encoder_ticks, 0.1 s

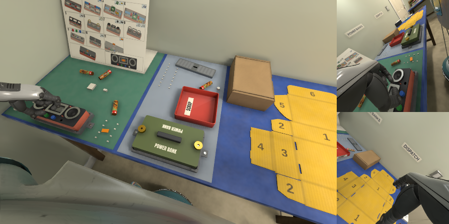R joints -8 75 76 125 95 -112 22, 314 -453 313, 0 0 -100, 100 0 0, 96, tips 15 -12 123, 21 106 124, 4 106 125. L joints 83 122 -94 116 133 -50 -72, 279 472 80, 3 -8 -100, -73 68 -8, 9, tips 18 -30 106, 18 -64 108, 6 -44 73. Torso joints 251. Base. Head 18 57. Camera 158 22 470, 52 17 -84, 31 -95 0
1962,2897,2911,3475,3124,778,2301,96,15,-12,123,21,106,124,4,106,125,2995,3439,975,3370,3560,1483,1233,9,18,-30,106,18,-64,108,6,-44,73,251,0,0,2048,2254,2696

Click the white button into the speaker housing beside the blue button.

1961,2897,2910,3475,3124,779,2301,96,15,-12,123,21,106,124,4,106,125,2944,3423,1026,3454,3501,1581,1379,8,18,-30,106,18,-63,108,6,-43,74,251,0,0,2048,2253,2696
